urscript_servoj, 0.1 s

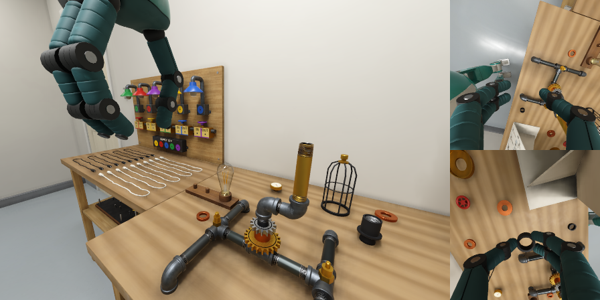R joints 85 73 -73 100 -82 86 77, 461 -284 207, -1 2 -100, -85 52 2, 22, tips 0 -20 145, 12 17 146, -12 20 146. L joints 96 65 -62 121 108 -96 -108, 351 151 302, 0 0 -100, 99 -13 0, 46, tips 0 32 145, 12 -31 146, -12 -31 146. Torso joints 487. Base. Head 14 15. Camera 199 23 314, 94 24 -25, 25 -97 0
servoj([1.4881, 1.2748, -1.2810, 1.7467, -1.4269, 1.4964, 1.3371]) # right
rq_move(212) # right
set_thumb([0.000, -0.020, 0.145]) # right
set_index([0.012, 0.017, 0.146]) # right
set_middle([-0.012, 0.020, 0.146]) # right
servoj([1.6689, 1.1331, -1.0815, 2.1182, 1.8798, -1.6835, -1.8885]) # left
rq_move(163) # left
set_thumb([0.000, 0.032, 0.145]) # left
set_index([0.012, -0.031, 0.146]) # left
set_middle([-0.012, -0.031, 0.146]) # left
set_torso([0.487])
set_base([0.000, 0.000, 0.0000])
set_head([0.2505, 0.2544])

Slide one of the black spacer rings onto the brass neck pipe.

servoj([1.5816, 1.1751, -1.2840, 1.7115, -1.3863, 1.5432, 1.7633]) # right
rq_move(241) # right
set_thumb([0.000, -0.005, 0.139]) # right
set_index([0.012, 0.006, 0.142]) # right
set_middle([-0.012, 0.007, 0.142]) # right
servoj([1.6693, 1.1342, -1.0803, 2.1192, 1.8805, -1.6834, -1.8881]) # left
rq_move(162) # left
set_thumb([0.000, 0.033, 0.145]) # left
